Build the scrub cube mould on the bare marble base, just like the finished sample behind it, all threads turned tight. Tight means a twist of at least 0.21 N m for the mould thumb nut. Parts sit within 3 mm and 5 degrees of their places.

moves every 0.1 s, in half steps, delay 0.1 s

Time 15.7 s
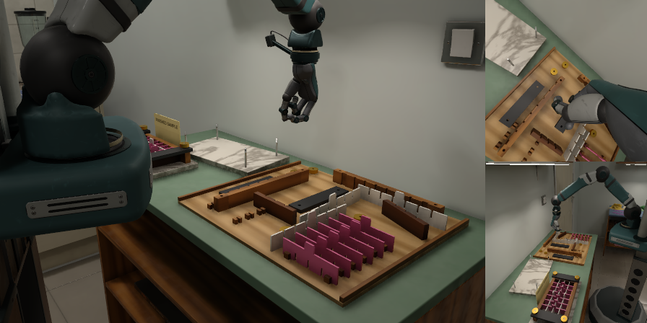C520 R523563492451580465565560546000t544564608i520542564m505540610e480461437

hold
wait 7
R512504499500490500500
R526508496502480498500
R547516493502466498500
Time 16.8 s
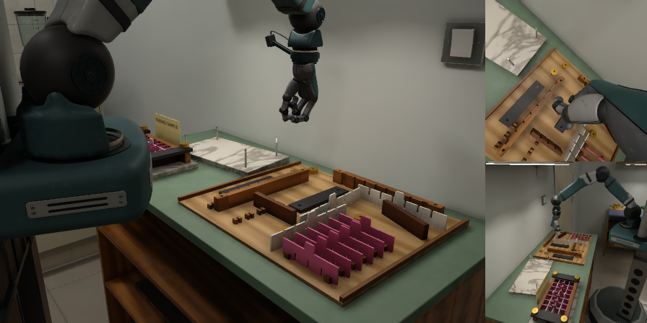C520 R524564492453580463563560549000t543564608i520542564m505540610e481462437

R561520492502456496500
R571526490502448496500
R577526489502442494500
R581528487502438494500
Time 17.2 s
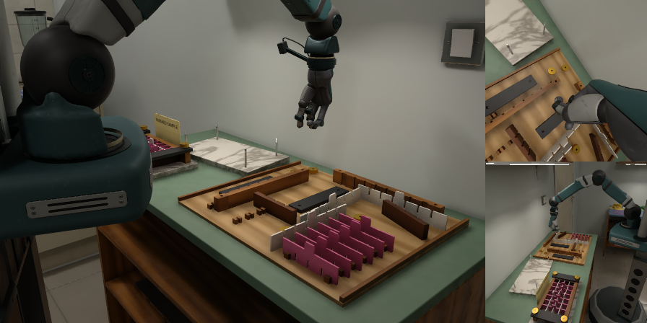C520 R538568490469582451545558568000t543564608i520542564m505540610e489470439

R581528485502438492500
R581528485500440492500
R579528485500440492500
R579528485500438492500
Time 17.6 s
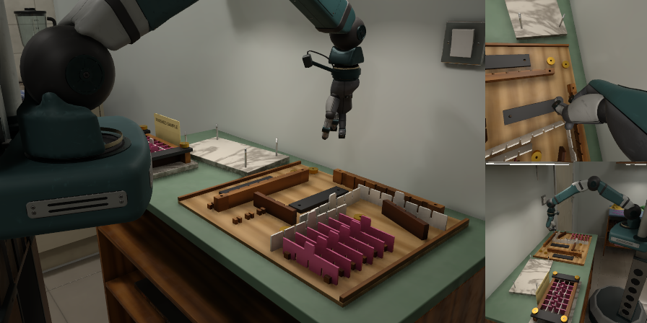C520 R556574487496583444514556582000t543564608i520542564m505540610e497479440

R579528483498438492500
R579528483499440490500
R579532483499440490500
R571544484498446492500
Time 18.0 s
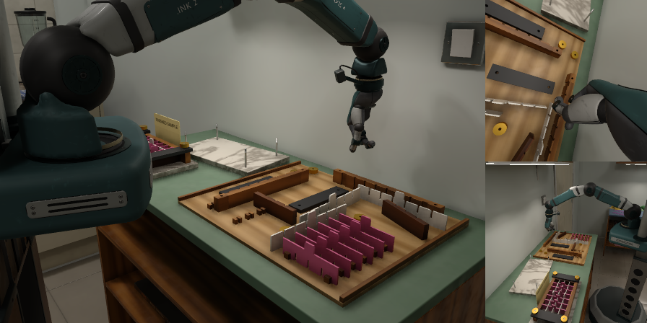C520 R571579484522582447485557581000t543564608i520542564m505540610e502487439

R557556487498456492500
R535552492498474494500
R516540495500488498500
R504522498
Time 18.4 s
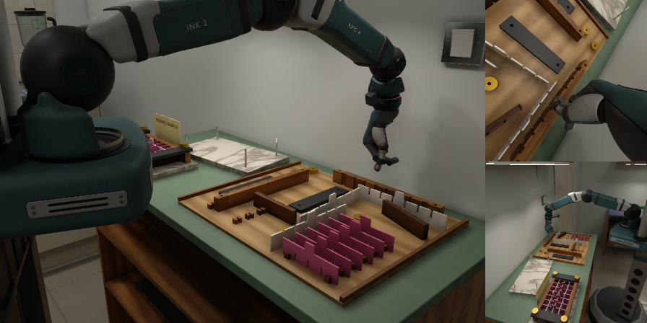C520 R584590482542579456463559572000t543564608i520542564m505540610e508501439

hold
hold
hold
R500514500t499500500
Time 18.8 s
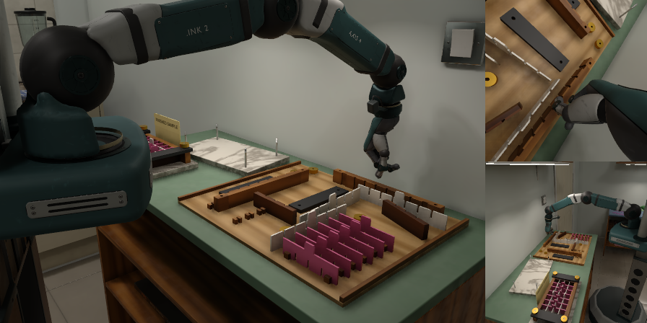C520 R585592481542579456463559571000t543564608i520542564m505540610e508502439

R500528500
R500534500
R500528500t500500499
R498518500
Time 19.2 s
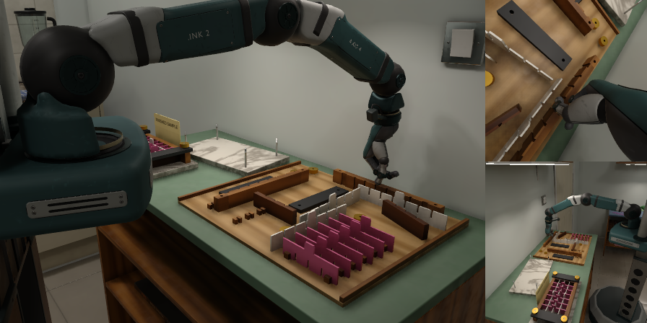C520 R585598482542579456463559571000t542564608i520542564m505540610e509506439

hold
R500500500t500500499
hold
Rt500501499
R500504500
R500510500
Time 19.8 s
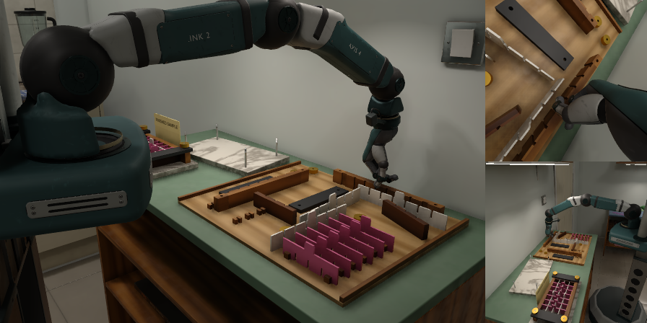C520 R585599482542579456463559571000t542565606i520542564m505540610e509506440

R500512500
R500512500
R500510500
R500508500
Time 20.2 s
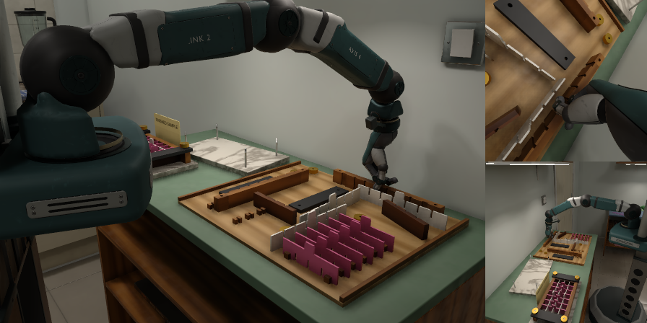C520 R584602482542579456463559571000t542565606i520542564m505540610e509508440

R500506500
R500504500
R500504500
R500504498
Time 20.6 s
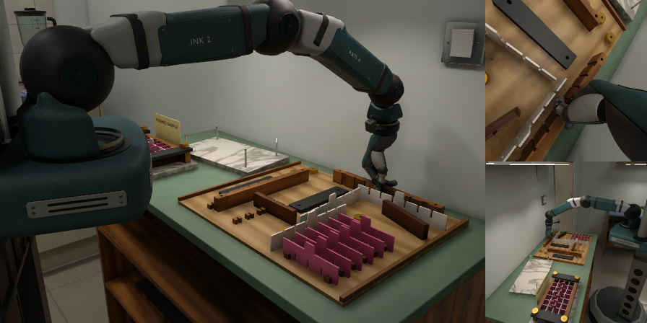C520 R584603482542579456463559571000t542565606i520542563m505540610e509509440

R500506498
R500500500i501500500
Ri501500501
R502500498
Ri500500501
Ri499500501
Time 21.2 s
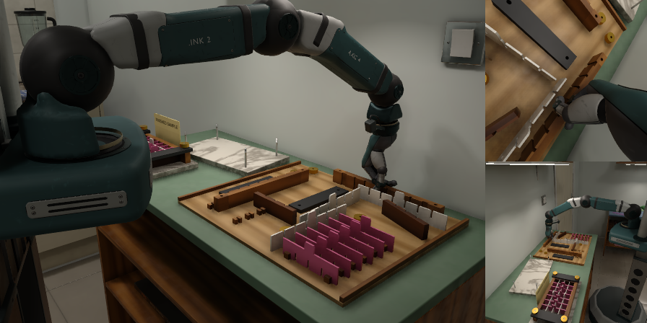C520 R584603482542579456463559571000t542565606i521542564m505540610e509509440

hold
Rt500499501i498501500
R500492498
R502478498i500501499
R510472507502504500500
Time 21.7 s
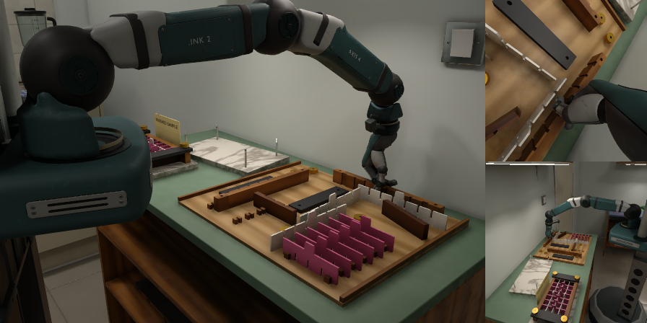C520 R585602482542579456463559571000t542565607i519543564m505540610e509509440

R517480519502512500500i501499500
R515492521502512500500
Rt499501499
R502498502500502500500t500501499
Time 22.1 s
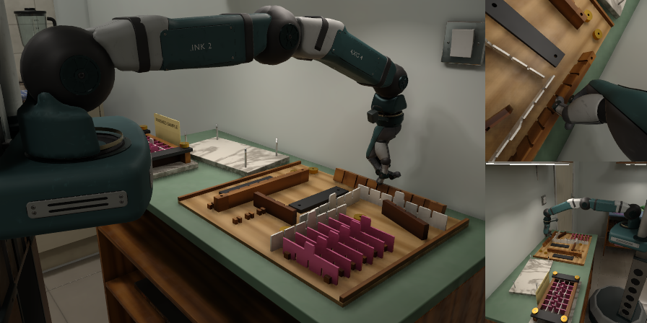C520 R587598485539580454468559574000t542565607i520542564m505540610e509513440

hold
Rt500500501
Rt500500501
Rt503494504i500497504
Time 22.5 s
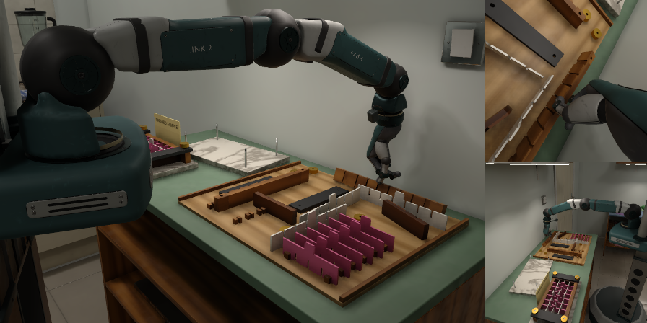C520 R587598485539580454468559574000t542565607i520542564m505540610e509514440

Rt508488505i501498505
Ri501498505
Rt507493502i500498505
Rt506498500i500498504
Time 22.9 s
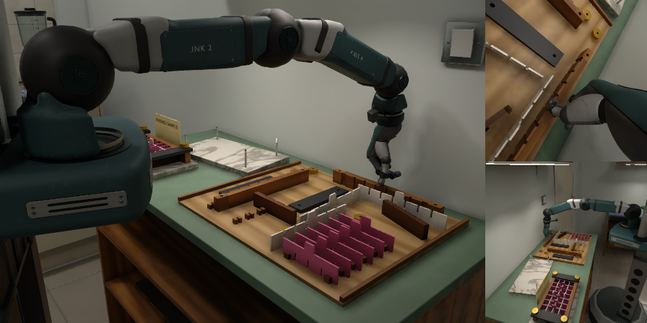C520 R587598485539580454468559574000t550554612i521539570m505540610e509514440

Rt505500499i500498504
Rt505500498i500498504
Ri500498504
Ri499498504
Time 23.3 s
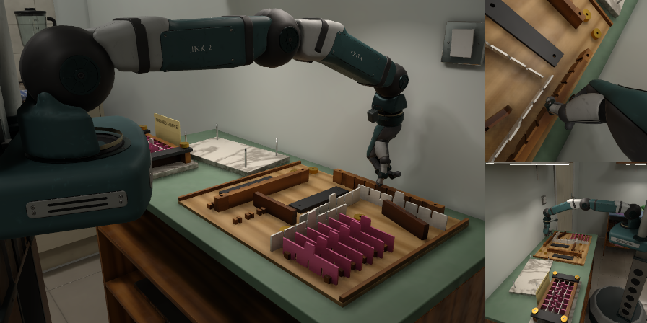C520 R587598485539580454468559574000t556554610i521536575m505540610e509514440

Ri499498504
Rt501500500i500498504
Ri500499505
Rt500501500i500499505
Ri500499505
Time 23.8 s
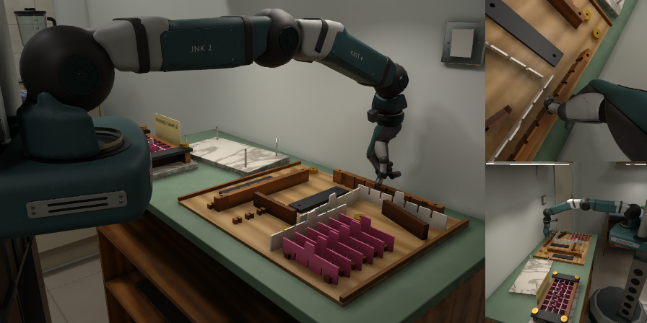C520 R587598485539580454468559574000t557554610i520533582m505540610e509514440

Ri500499505
Ri500499505
Ri500500505
Ri500500505
